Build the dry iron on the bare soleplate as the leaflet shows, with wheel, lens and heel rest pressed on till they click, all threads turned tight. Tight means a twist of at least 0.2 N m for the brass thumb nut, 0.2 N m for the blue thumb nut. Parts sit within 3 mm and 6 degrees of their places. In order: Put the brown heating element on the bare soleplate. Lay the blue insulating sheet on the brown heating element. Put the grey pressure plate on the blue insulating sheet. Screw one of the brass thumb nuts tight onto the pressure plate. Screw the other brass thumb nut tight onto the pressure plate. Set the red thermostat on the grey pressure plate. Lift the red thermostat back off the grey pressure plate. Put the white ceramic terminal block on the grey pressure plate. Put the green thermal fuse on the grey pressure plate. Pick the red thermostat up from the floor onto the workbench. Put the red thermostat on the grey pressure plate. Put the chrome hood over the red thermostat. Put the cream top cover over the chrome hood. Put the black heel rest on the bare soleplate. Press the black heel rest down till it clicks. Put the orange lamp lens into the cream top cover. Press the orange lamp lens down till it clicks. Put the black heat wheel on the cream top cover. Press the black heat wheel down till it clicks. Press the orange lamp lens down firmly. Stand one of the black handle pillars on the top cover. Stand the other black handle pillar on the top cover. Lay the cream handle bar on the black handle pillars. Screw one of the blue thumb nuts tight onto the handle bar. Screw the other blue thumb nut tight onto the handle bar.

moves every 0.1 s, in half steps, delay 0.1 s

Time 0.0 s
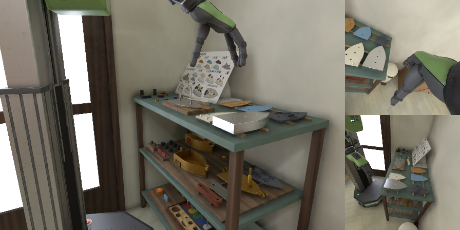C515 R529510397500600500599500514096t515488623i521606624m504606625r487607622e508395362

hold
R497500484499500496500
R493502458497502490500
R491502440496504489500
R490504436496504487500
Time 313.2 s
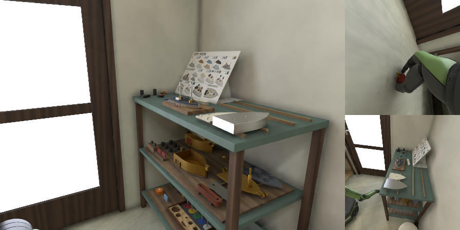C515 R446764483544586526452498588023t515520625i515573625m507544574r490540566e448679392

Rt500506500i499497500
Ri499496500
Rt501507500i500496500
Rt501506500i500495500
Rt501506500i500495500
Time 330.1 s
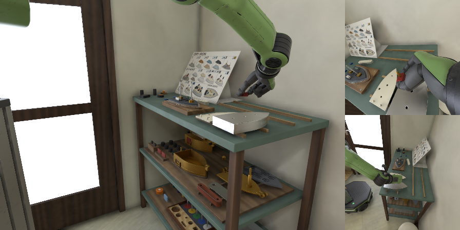C515 R563537445450568553580513558013t514528624i515567625m507544567r490541559e509465380

B564500505
B560501505
B554501505
B547500504
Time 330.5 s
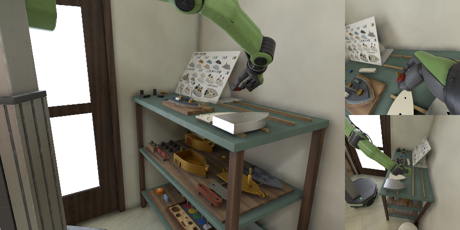C515 R566538479449569552579513560013t514528624i515567625m507544567r490541559e514465416

B538500502
B528500502
B517500502
B507500500
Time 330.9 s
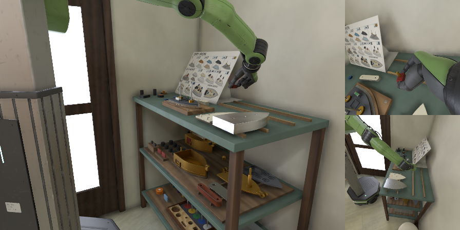C515 R567538493449569552579513560013t514528624i515567625m507544567r490541559e516465430

R499498496
hold
hold
hold
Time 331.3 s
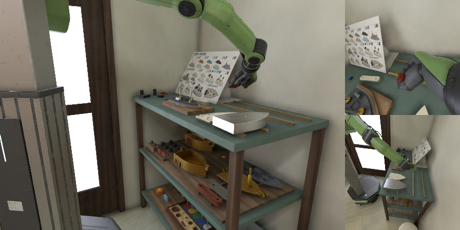C515 R567537492449569552579513560013t514528624i515567625m507544567r490541559e516465430

hold
hold
hold
R500504500
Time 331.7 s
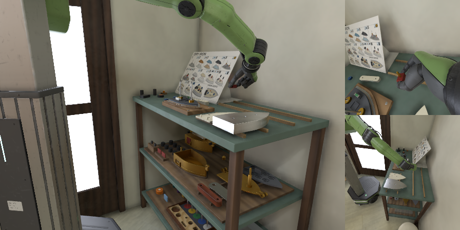C515 R567537492449569552579513560013t514528624i515567625m507544567r490541559e516465430

R500518500e500518500
R500534500e500534500
R500546500e499544498
R500552500e499548498
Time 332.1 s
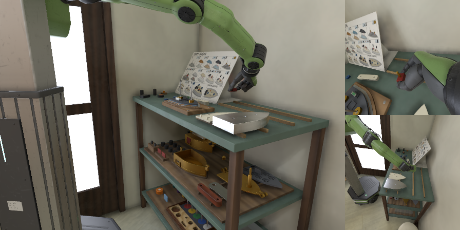C515 R567544492449569552579513560013t514528624i515567625m507544567r490541559e515472430

R500550500e499546498
R501538502e501542502
R501522502e501526502
hold
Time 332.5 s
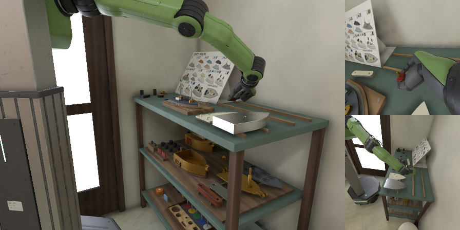C515 R567552492449569552579513560013t514528624i515567625m507544567r490541559e515479430

hold
hold
hold
hold
R495512506498500494500
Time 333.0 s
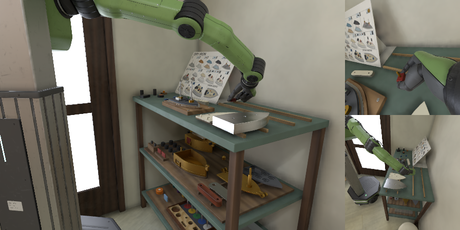C515 R567552492449569552579513560013t514528624i515567625m507544567r490541559e516480430

R493524511499500490500
R490530514498500488500
R492528513498500486500
R493526511498500486500
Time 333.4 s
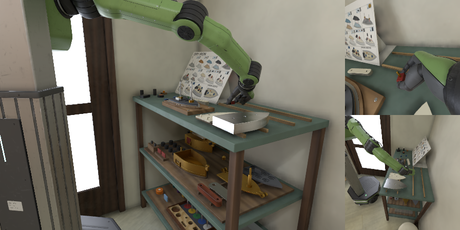C515 R566557494453572551580509560013t514528624i515567625m507544567r490541559e515482429

R495526506500502487500
R498522501501502491500
R497516499502500493500
R500508500
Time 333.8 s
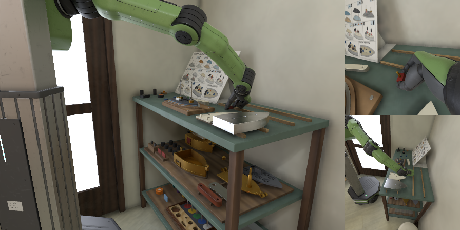C515 R565563495461576552581501559013t514528624i515567625m507544567r490541559e513486427

R500506500499500498500
R500502500499500498500
hold
hold
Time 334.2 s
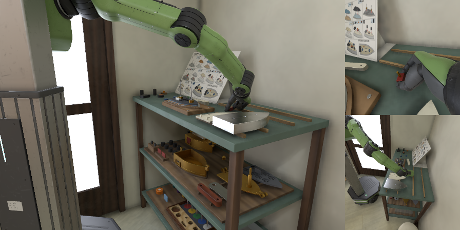C515 R566564495462577552580500560013t515527624i515566625m507544567r490541559e513486427

Rt500503499i500497499
Rt499500500i500499500
Rt500498500i500502500
Rt500497500i500503500
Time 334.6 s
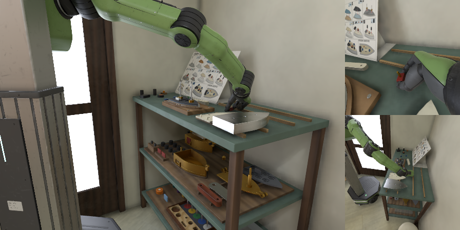C515 R566564495462577552580500560014t515527624i515567625m507544567r490541559e513486427

Rt500496500i500504500
Rt500493500i500505500m500500502r500500502
Rt500493500m500500504r500499504
Rt500493500m500500505r500499505
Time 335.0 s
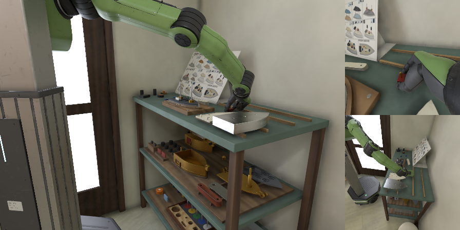C515 R566564495462577552580500560021t515522624i515572625m507544568r490541560e513486427

Rm499500504r500499504
Rt499497500m499500503r500500503
Rt499499500
Rt499500500m500500501
hold
